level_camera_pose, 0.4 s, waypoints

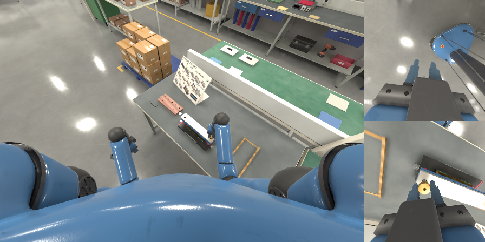R 206 767 322, 0 100 0, -98 0 21, 31. L -303 749 227, 0 100 0, 80 0 -60, 30. Base. Head 0 60. Camera 928, 0 87 50, 100 0 0
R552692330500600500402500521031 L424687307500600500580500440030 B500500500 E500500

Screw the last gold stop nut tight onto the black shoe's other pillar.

R552694330500600500402500521000
